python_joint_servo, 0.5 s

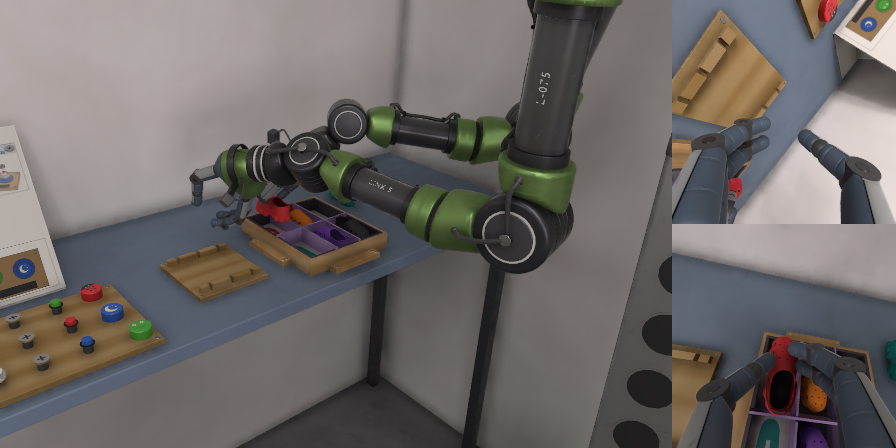R joints -30 8 89 6 -51 106, 613 16 96, 65 -24 -72, -13 -97 20, 17, tips 0 -18 146, 12 13 146, -12 19 147. L joints -7 -6 103 -48 -24 -118, 619 196 131, 67 -3 -74, 71 31 63, 30, tips 0 24 145, 12 -23 147, -12 -23 147. Torso joints 688. Base. Camera -73 990 594, 44 -79 -42, -87 -50 4
right.servo_j([-0.530, 0.145, 1.559, 0.112, -0.887, 1.853])
right.gripper.move(0.017)
right.move_thumb(0.000, -0.018, 0.146)
right.move_index(0.012, 0.013, 0.146)
right.move_middle(-0.012, 0.019, 0.147)
left.servo_j([-0.121, -0.112, 1.796, -0.835, -0.412, -2.064])
left.gripper.move(0.030)
left.move_thumb(0.000, 0.024, 0.145)
left.move_index(0.012, -0.023, 0.147)
left.move_middle(-0.012, -0.023, 0.147)
torso.move(0.688)
base.move(0.000, 0.000, 0.000)

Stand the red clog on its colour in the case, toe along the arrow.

right.servo_j([-0.565, 0.176, 1.402, -0.013, -0.781, 1.954])
right.gripper.move(0.015)
right.move_thumb(0.000, -0.017, 0.145)
right.move_index(0.012, 0.015, 0.146)
right.move_middle(-0.012, 0.016, 0.146)
left.gripper.move(0.029)
